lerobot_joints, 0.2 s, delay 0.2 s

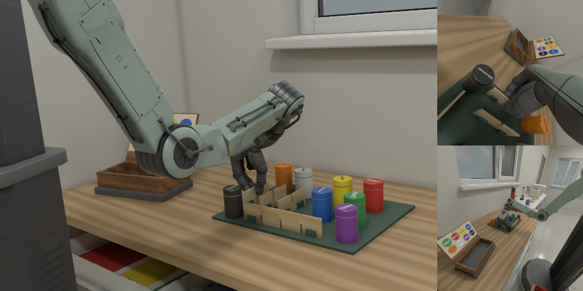R joints 20 23 80 38 -94 -91, 634 -68 853, 17 -5 -98, 28 96 0, 9, tips 20 42 149, 31 70 150, 8 70 150, -14 48 80. Torso joints 692. Base. Camera -542 -577 1274, 87 44 -23, 43 -90 -8
{"j1.pos": 19.8, "j2.pos": 22.5, "j3.pos": 80.0, "j4.pos": 37.6, "j5.pos": -94.3, "j6.pos": -91.4, "grip.pos": 8, "thumb_x.pos": 19.9, "thumb_y.pos": 42.2, "thumb_z.pos": 148.8, "index_x.pos": 30.8, "index_y.pos": 70.3, "index_z.pos": 150.2, "middle_x.pos": 8.1, "middle_y.pos": 69.7, "middle_z.pos": 150.0, "ring_x.pos": -13.7, "ring_y.pos": 48.2, "ring_z.pos": 79.7, "t1.pos": 692.2, "forward.pos": 0.0, "left.pos": 0.0, "turn_left.pos": 0.0}

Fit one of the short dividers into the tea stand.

{"j1.pos": 19.8, "j2.pos": 22.4, "j3.pos": 79.3, "j4.pos": 37.5, "j5.pos": -93.5, "j6.pos": -92.1, "grip.pos": 0, "thumb_x.pos": 19.4, "thumb_y.pos": 47.9, "thumb_z.pos": 148.8, "index_x.pos": 30.9, "index_y.pos": 62.6, "index_z.pos": 150.3, "middle_x.pos": 8.1, "middle_y.pos": 63.4, "middle_z.pos": 150.0, "ring_x.pos": -13.7, "ring_y.pos": 48.2, "ring_z.pos": 79.1, "t1.pos": 692.3, "forward.pos": 0.0, "left.pos": 0.0, "turn_left.pos": 0.0}
